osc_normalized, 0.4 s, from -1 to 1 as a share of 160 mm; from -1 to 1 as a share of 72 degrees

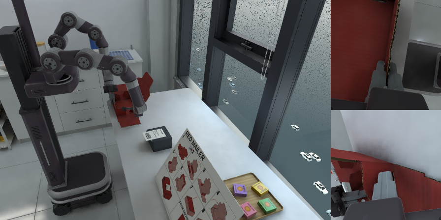R 466 -130 41, 3 81 -59, 1 -59 -81, 0. L 336 38 38, 1 -50 -87, -100 -1 0, 7. Base. Camera 226 -1389 838, 29 80 -53, 94 -33 1

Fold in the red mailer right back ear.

[0.009, 0.314, -0.038, 0.000, 0.000, 0.000, 1.00, 0.000, 0.000, 0.000, 0.000, 0.000, 0.000, 1.00, 0.000, 0.000, 0.000]
